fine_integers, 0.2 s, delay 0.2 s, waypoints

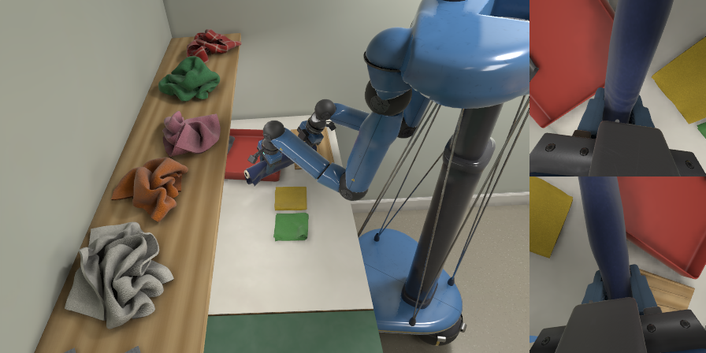R 456 49 872, 41 13 -90, 87 -35 34, 34. L 518 196 868, 32 -13 -94, -87 36 -34, 36. Base. Camera -204 1067 1855, 48 -56 -68, -81 -59 -8
45641,4938,87184,23996,17019,6364,3449,51787,19646,86832,-16225,24197,-4264,3589,0,0,0

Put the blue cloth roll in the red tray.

45579,4863,87260,23994,17015,6373,2493,51672,19572,86869,-16214,24192,-4264,2742,-63,232,-87
